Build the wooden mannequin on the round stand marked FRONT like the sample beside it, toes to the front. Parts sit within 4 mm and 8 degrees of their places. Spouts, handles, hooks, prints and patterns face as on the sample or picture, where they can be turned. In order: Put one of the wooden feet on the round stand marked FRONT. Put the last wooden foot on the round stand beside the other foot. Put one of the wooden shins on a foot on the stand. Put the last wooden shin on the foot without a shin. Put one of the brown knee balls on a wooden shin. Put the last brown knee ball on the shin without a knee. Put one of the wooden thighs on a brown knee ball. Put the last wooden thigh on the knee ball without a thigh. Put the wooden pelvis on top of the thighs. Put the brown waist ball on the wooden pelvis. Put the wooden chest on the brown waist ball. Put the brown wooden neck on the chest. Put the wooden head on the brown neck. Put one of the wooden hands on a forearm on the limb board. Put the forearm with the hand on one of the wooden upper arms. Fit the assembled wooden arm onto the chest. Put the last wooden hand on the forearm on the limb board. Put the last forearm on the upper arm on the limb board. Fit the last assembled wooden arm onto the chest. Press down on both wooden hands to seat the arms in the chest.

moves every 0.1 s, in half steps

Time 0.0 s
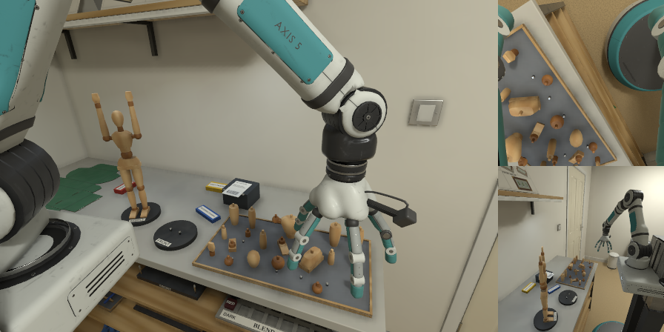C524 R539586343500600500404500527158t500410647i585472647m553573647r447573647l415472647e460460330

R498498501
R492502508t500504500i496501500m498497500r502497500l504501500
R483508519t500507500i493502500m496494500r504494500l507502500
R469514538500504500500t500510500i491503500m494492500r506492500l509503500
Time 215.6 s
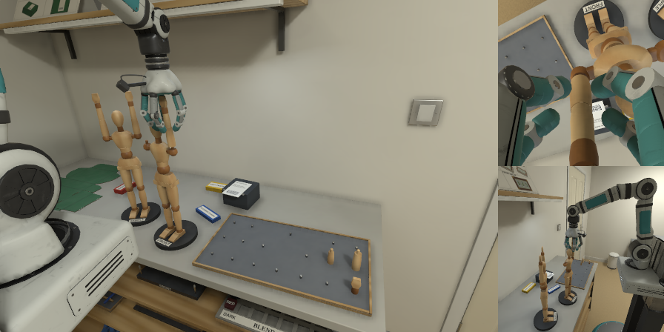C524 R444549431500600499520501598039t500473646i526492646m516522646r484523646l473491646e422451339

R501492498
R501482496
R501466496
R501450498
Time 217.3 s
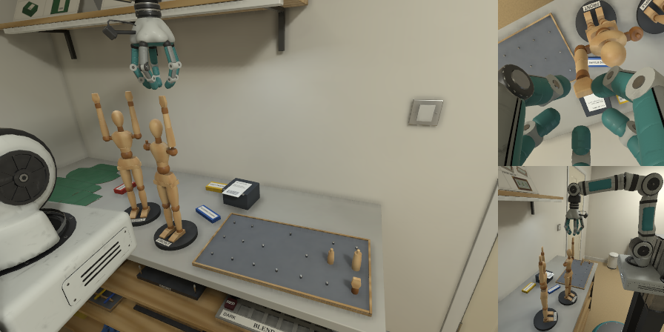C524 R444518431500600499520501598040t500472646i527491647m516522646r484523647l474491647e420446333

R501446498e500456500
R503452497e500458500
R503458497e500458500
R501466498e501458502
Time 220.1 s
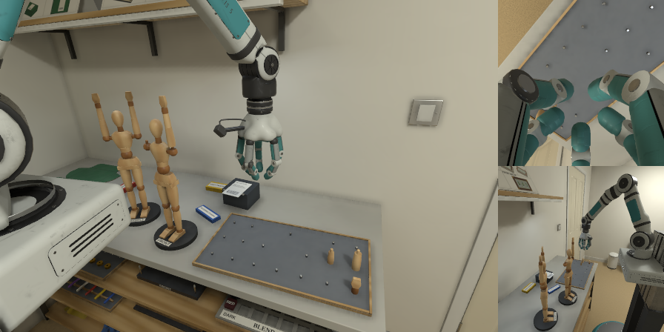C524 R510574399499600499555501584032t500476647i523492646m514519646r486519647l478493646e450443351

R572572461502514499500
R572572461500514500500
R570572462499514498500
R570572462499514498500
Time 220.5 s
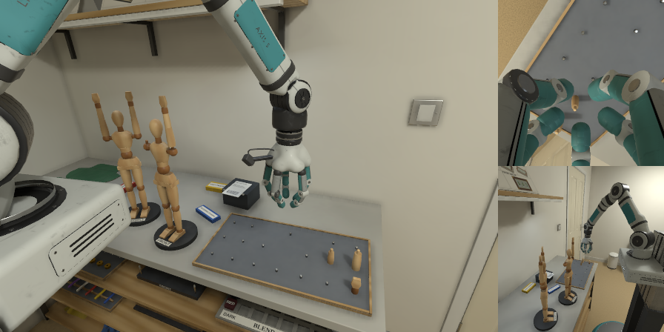C524 R525590391499600499563501578032t500476647i523492646m514519646r486519647l478493646e465452354

R570572462501514498500
R571572464501514498500
R570572462499512498500
R570572462499512498500
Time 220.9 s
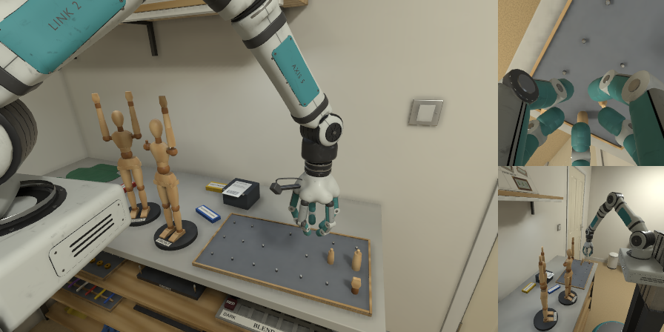C524 R541606384499600500570501571032t500476647i523492646m514519646r486519647l478493646e480465355

R571572464499512498500
R571572464501512498500
R568570462501510498500
R565566463499508498500
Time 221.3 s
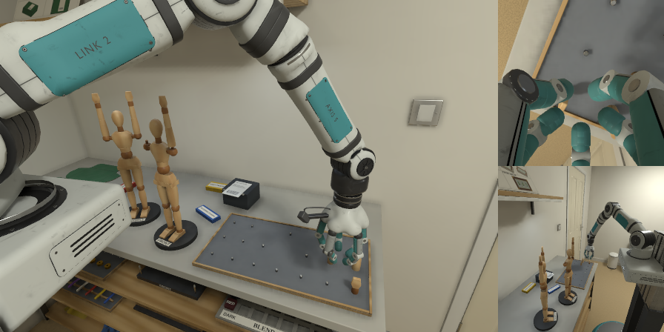C524 R556622376499600500576501565032t500476647i523492646m514519646r486519647l478493646e492481352

R558560469499506498500
R544544477
R527528484501502498500
R512512492
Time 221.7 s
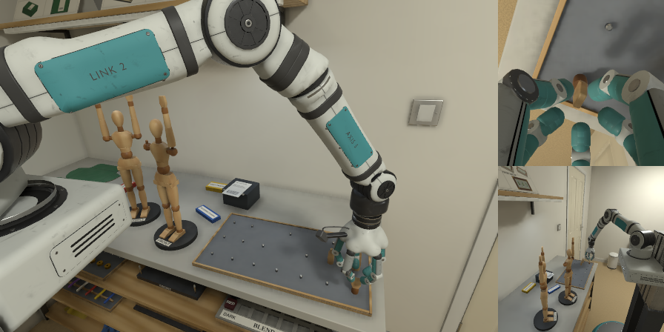C524 R565631372499600500577500563032t500476647i523492646m514519646r486519647l478493646e498494350

hold
hold
R498496499
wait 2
R496496499
R494496500
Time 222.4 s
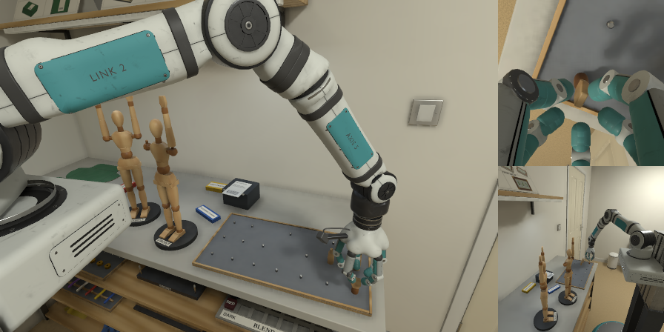C524 R565631372500600500577500563032t500476647i523492646m514519646r486519647l478493646e499494350

hold
hold
hold
R498498499500508500500
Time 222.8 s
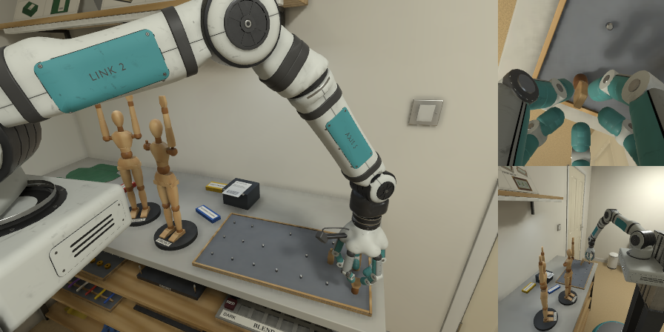C524 R565631372500600500578500563032t500476647i523492646m514519646r486519647l478493646e498494350

R500500500500516500500
R500514500500518500500
R498530499500516500500
R498544499500510500500
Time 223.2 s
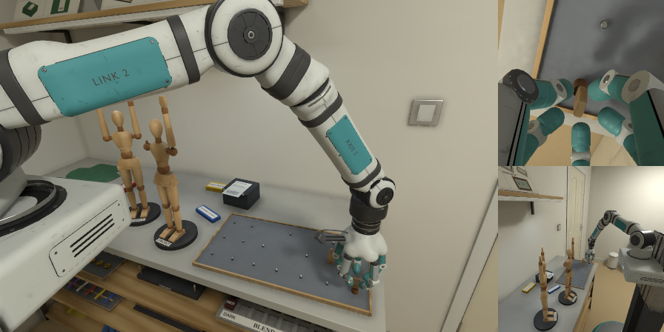C524 R565636372500600500585500553032t500476647i523492646m514519646r486519647l478493646e499497350

R498548499
R498542499
R498528499
R499512498
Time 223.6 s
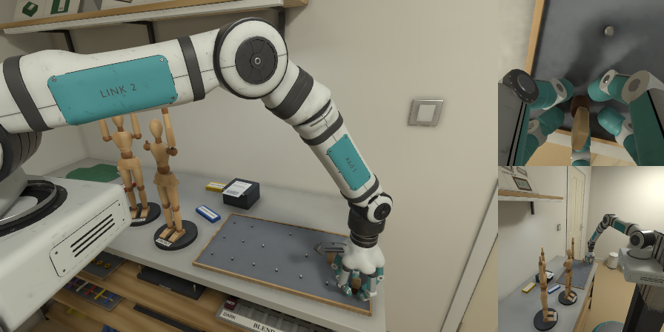C524 R565644372499600500585500553032t500476647i523492646m514519646r486519647l478493646e501504351

R498502499
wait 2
Rt500502500i499500500m499499500r501499500l501500500
Rt500505500i496501500m497496500r503496500l504501500
Rt500505500
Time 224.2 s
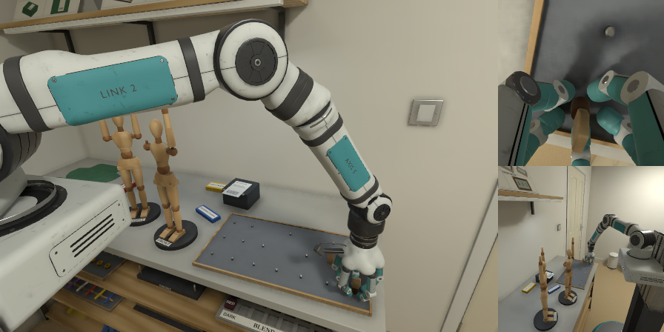C524 R565644372500600500585500553027t500479647i521493646m513517647r487517647l479493647e501505351

Rt500505500i496502500m497496500r503496500l504502500
Rt500505500i496502500m497496500r503496500l504502500
Rt500505500i496502500m497496500r503496500l504502500
Rt500505500i496501500m497496500r503496500l505501500
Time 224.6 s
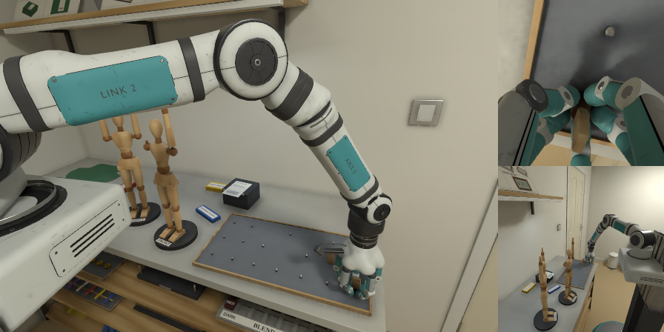C524 R565644372500600500585500553016t500485647i517495646m510513647r490513647l484495647e501505351

Rt500506500i496501500m497496500r503495500l505501500
Rt500501499i496501500m499499500r501499499l505501500
Rt500500499i495501500l501500500
R498500499i495502500l500500499
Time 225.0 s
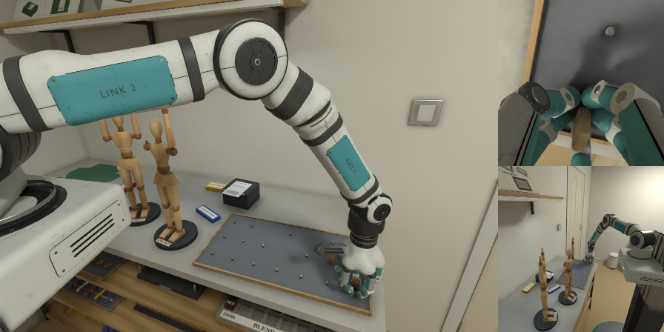C524 R565644372500600500585500553015t500485647i514496647m509513648r491513647l486495648e501505351

Rt500507497i495501497m495494496r505493496l507503496
Rt500510496i491503494m492490494r508489494l512504494
Rt500510496i491503493m492489493r509488493l513505493
R498496501i490503493
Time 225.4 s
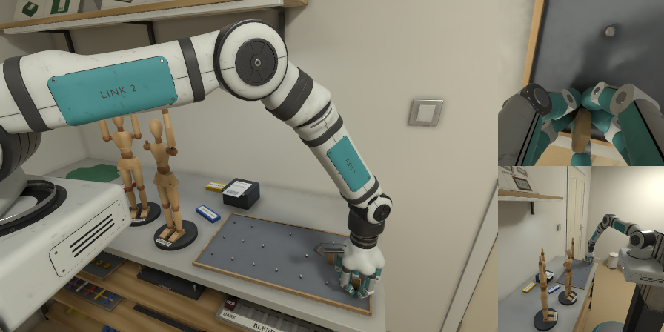C524 R565644372500600500585500553012t500487647i513496646m509511647r492512647l487495647e501505351

R497484503r508489493
R494468510500502500500
R490452530500504500500t500509495m491490493r508488493l512505493
R483442552500508500500
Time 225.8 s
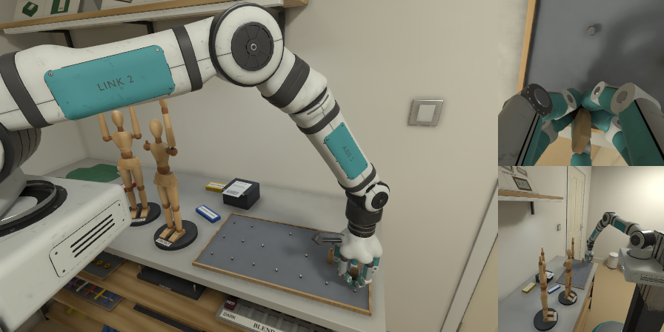C524 R564637377500600500586500551012t500487647i513496646m509511647r492512647l487495647e500500352

R476440569500512500500
R474442578500514500500
R475448575500512500500
R479454566500510500500
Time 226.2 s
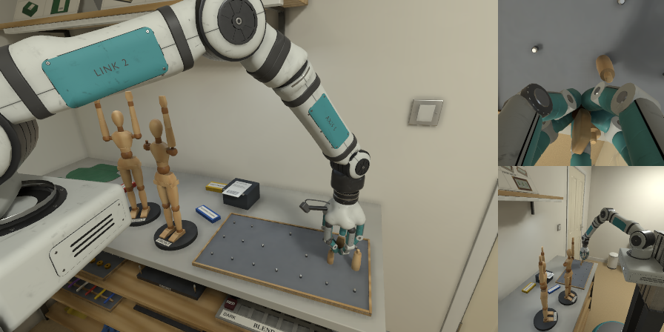C524 R559626393500600500590500543012t500487647i513497646m509511647r491512648l487495647e494492360

R482468547
R489478528i491502495
R493488512
hold
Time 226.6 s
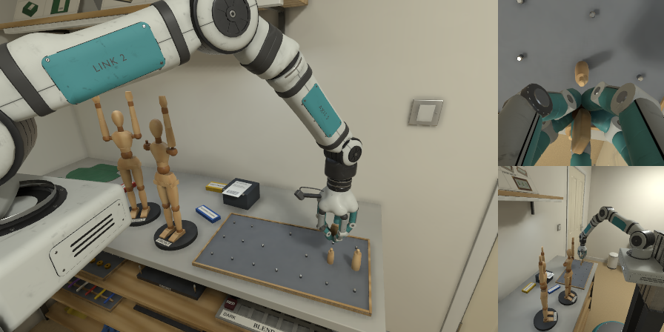C524 R557622398500600500591500541012t500487647i513496646m509511647r491512648l487495647e491490363

hold
hold
R498506499499496498500i490501495m491491493l511506493
R498516499499492498500
R496532499499490498500
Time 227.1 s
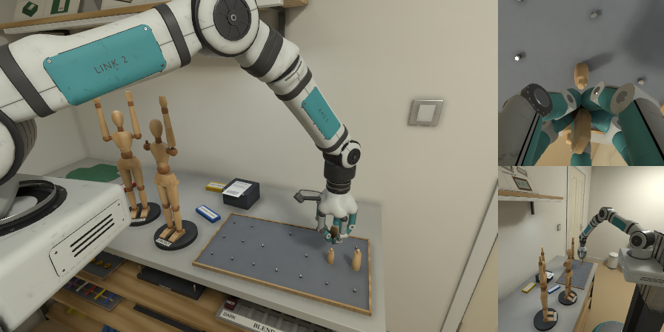C524 R557624398500600500590500544012t500487647i513496646m509511647r491512648l487496647e492491363

R496542499499492498500
R496532501
R498514499
R498502499
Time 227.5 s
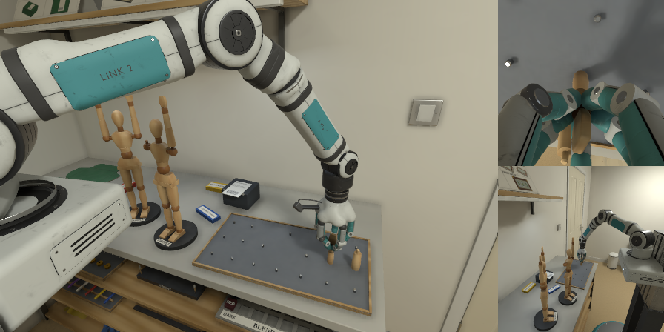C524 R557631398501600499588499547012t500487647i513496646m509511647r491512648l487496647e493496364

R498502499
R498504499
R498506499
R498506499
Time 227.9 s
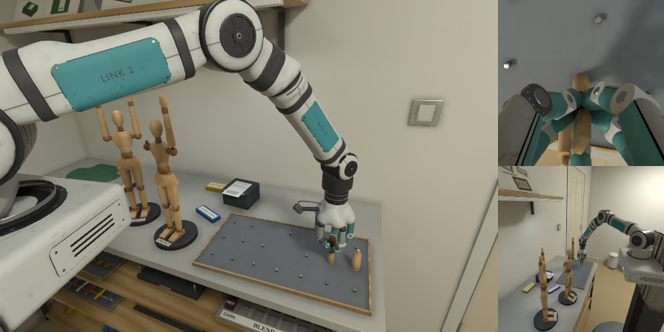C524 R557632398501600499588499547012t500487647i513496646m509511647r491512648l487496647e493497364

R498504499
Ri489502494m489490492r509487491l513506492
Rt500510495i488503493m488489491r510486490l514507491
Rt500511494i486503492m487487490r511484489l515507490
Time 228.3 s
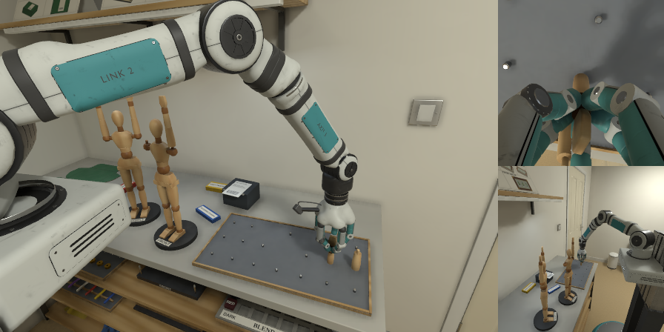C524 R557632398501600499588499547011t500487647i512496646m508512647r492512647l487496647e493497365

Rr511485489
R498502499t500513493i484504490m486485488r512483487l518508488
R498508499t500515491i482504488m485484486r514480485l520509486
R495514497i481504488m484483486
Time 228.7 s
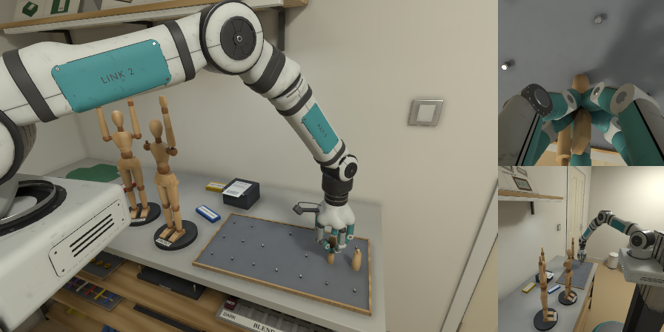C524 R557633398501600499588499547011t500488647i512496646m508511647r492511647l487496646e493498365

R495518497
R495520497l520510486
hold
hold
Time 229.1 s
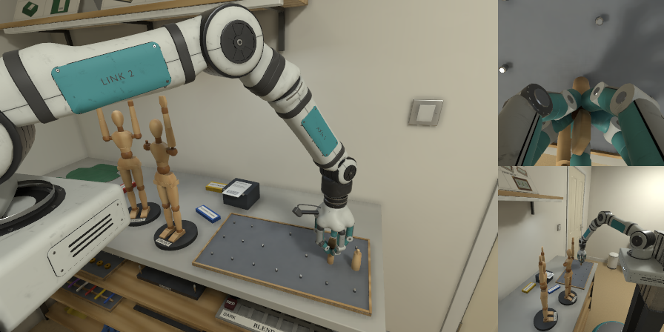C524 R557635398502600499588499547011t500488647i512497646m508511647r491511647l487495646e494499365

R495514497
hold
R495512497
R497504497
R498496499
R499494498
hold
